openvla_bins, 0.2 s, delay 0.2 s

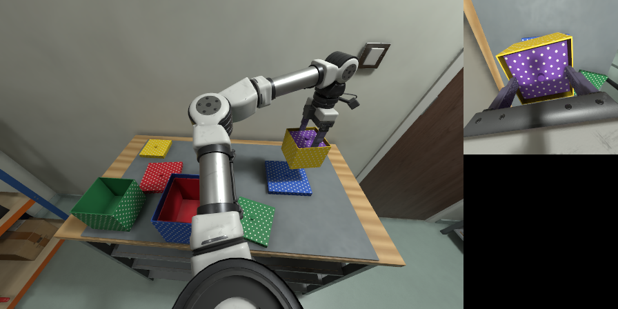R 273 -66 587, -3 72 69, 9 69 -72, 92. Base. Camera 587, 0 -72 -69

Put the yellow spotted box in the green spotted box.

92 125 113 129 130 130 225 128 128 128
